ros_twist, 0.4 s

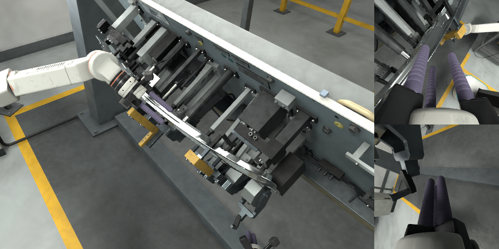R 849 -134 770, 60 62 -51, 74 -67 7, 8. L 723 207 1187, 41 -70 -59, -70 -65 29, 46. Camera 361 -378 1800, 45 57 -69, 79 -61 0

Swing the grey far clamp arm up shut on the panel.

right_twist: {linear: {x: 0.086, y: 0.100, z: -0.036}, angular: {x: 0.17, y: -0.16, z: 0.08}}
right_gripper: {position: 0.000}
left_twist: {linear: {x: 0.045, y: 0.001, z: -0.066}, angular: {x: 0.02, y: -0.01, z: 0.02}}
left_gripper: {position: 0.006}
